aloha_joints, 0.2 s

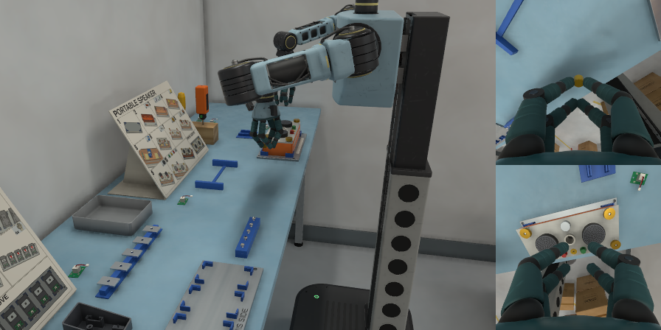R joints 34 96 -46 137 85 -78 145, 319 -330 177, 0 0 -100, -20 -98 0, 26, tips 18 -21 131, 19 21 131, -19 21 131, -19 -21 131. L joints 76 21 -95 113 -100 91 -37, 313 22 128, -11 9 -99, -65 -76 0, 10, tips 18 13 131, 19 -13 131, -19 -7 130, -19 5 130. Torso joints 756. Base. Camera 80 1301 597, 21 -90 -39, -97 -23 -1
[1.325, 0.360, -1.664, 1.977, -1.744, 1.583, -0.641, 0.09, 0.018, 0.013, 0.131, 0.019, -0.013, 0.131, -0.019, -0.007, 0.130, -0.019, 0.005, 0.130, 0.596, 1.684, -0.805, 2.386, 1.480, -1.363, 2.529, 0.23, 0.018, -0.021, 0.131, 0.019, 0.021, 0.131, -0.019, 0.021, 0.131, -0.019, -0.021, 0.131, 0.756, 0.000, 0.000, 0.000]

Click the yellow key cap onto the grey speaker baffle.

[1.325, 0.356, -1.665, 1.974, -1.744, 1.583, -0.641, 0.00, 0.018, 0.008, 0.129, 0.019, -0.003, 0.127, -0.019, 0.001, 0.127, -0.019, -0.003, 0.126, 0.596, 1.684, -0.805, 2.384, 1.481, -1.362, 2.527, 0.23, 0.018, -0.021, 0.131, 0.019, 0.021, 0.131, -0.019, 0.021, 0.131, -0.019, -0.021, 0.131, 0.756, -0.009, -0.051, 0.003]
